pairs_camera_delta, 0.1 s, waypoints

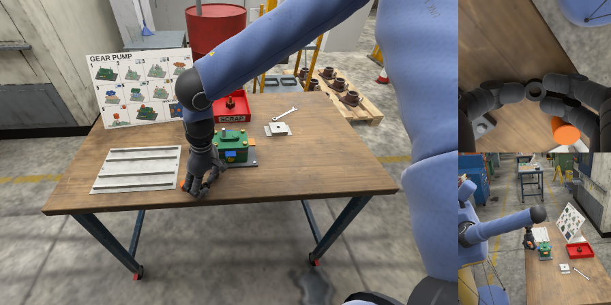R -78 113 713, -1 71 71, -59 56 -57, 17, tips 0 -22 159, 15 18 160, -15 17 160. Base. Head -12 45. Camera 586, 0 -71 -71

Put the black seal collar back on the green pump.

position x=+1 y=-9 z=-9 rotation rx=+0.2 ry=+0.0 rz=-0.7 grip=-15 thumb thumb_x=+0 thumb_y=+3 thumb_z=-1 index index_x=+0 index_y=-3 index_z=-1 middle middle_x=+0 middle_y=-1 middle_z=+0 | base forward=+0 left=+0 turn_left=+0.0 | head pan=+0.4 tilt=-0.1
